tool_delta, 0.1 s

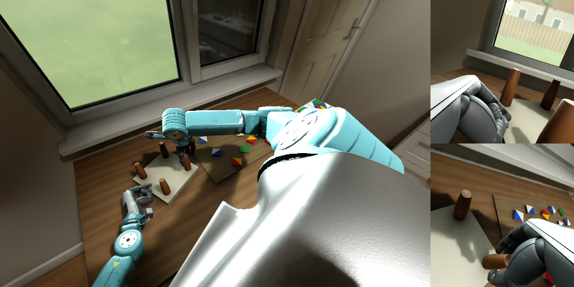R -115 521 407, -8 96 -28, 25 29 92, 30, tips 13 25 124, 22 69 125, 3 70 125. L -248 573 322, 33 46 83, 89 16 -44, 0, tips 21 -44 80, 17 -50 125, 6 -43 74. Base. Head -57 47. Camera 1384, 0 73 69, 100 0 0

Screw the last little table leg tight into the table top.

R501501500500499498505t501497500i499504500m500502500 L487499500500498499500t501499500i497490501m500500500 B500500500
